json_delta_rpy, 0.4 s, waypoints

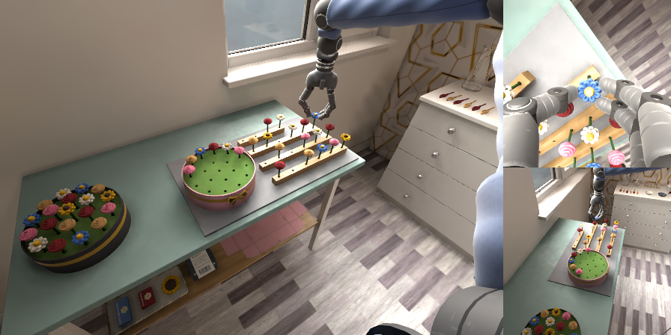R 872 -529 108, 0 0 -100, -47 -88 0, 26, tips 0 -24 176, 15 26 178, -15 23 177. Base. Camera 137 -32 595, 70 -22 -68, -30 -96 0

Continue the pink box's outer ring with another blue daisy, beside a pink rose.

{"arm": {"position": {"x": -13.8, "y": 27.9, "z": 78.9}, "grip": 0.07, "thumb": {"thumb_x": 0.0, "thumb_y": 12.2, "thumb_z": -4.1}, "index": {"index_x": 0.0, "index_y": -13.0, "index_z": -3.2}, "middle": {"middle_x": 0.0, "middle_y": -9.7, "middle_z": -2.5}}, "base": {"forward": 0.0, "left": -0.1, "turn_left": 0.0}}
